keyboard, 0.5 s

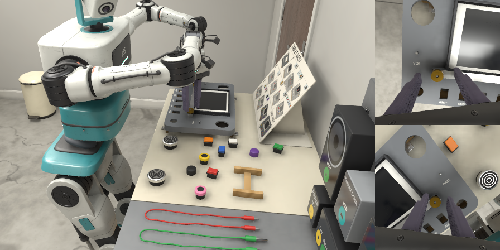R 26 619 1156, 0 100 0, -80 0 -59, 40. L 49 636 1413, 0 100 0, 15 0 -99, 72. Base. Camera 720, 1 52 85, 100 -2 0

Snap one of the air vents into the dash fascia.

R> d32 r28 s117 L> a21 r31 s88 q6
